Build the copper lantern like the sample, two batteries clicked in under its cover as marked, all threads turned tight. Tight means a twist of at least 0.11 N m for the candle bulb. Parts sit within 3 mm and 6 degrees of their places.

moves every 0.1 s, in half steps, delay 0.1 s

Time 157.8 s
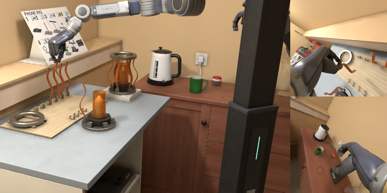C519 R630564735491598518457480588046t515516624i523577625m506577625r490541566l479539559e686576668 L407593640497600497580504559000t515460624i516446625m506455564r490458557l478458553e507531667

L539500479498432501500
L542500480496432501500e491516492
L548502480497432499500e484506490
L556504478497432499500e484504490
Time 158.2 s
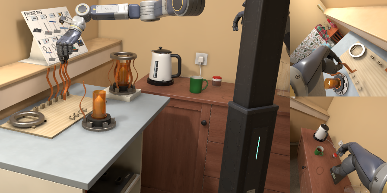C519 R630564735491598518457480588046t515516624i523577625m506577625r490541566l479539559e686576668 L416592636498600494541506591000t515460624i516446625m506455564r490458557l478458553e508537667

L563506475499432498500e485500492
L572508475499432498500e488496495
L574510476499432498500
L572514477501436497500
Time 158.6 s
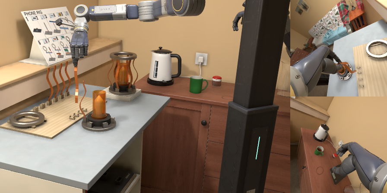C519 R630564735491598518457480588046t515516624i523577625m506577625r490541566l479539559e686576668 L431594631501600493490507599000t515460624i516446625m506455564r490458557l478458553e507537666

L567518479501442497500
L557522482501452497500e495500497
L545524483501462497500
L530522488502474499500
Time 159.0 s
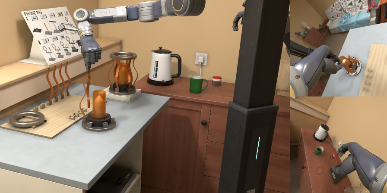C519 R630564735491598518457480588046t515516624i523577625m506577625r490541566l479539559e686576668 L444598627504600494451507587000t515460624i516446625m506455564r490458557l478458553e506538665

L518520492500484500500
L510516497
L504510499501498497500
L501504497
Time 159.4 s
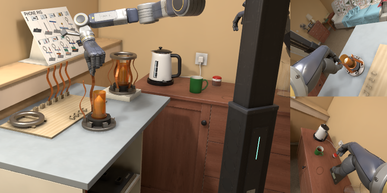C519 R630564735491598518457480588046t515516624i523577625m506577625r490541566l479539559e686576668 L448602626504600495442507581000t515460624i516446625m506455564r490458557l478458553e506540665

hold
L501500497
hold
L501500497501500502500
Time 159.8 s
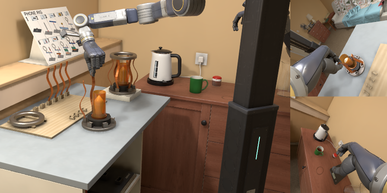C519 R630564735491598518457480588046t515516624i523577625m506577625r490541566l479539559e686576668 L448603626505600495442507581000t515460624i516446625m506455564r490458557l478458553e506540664

hold
hold
hold
hold
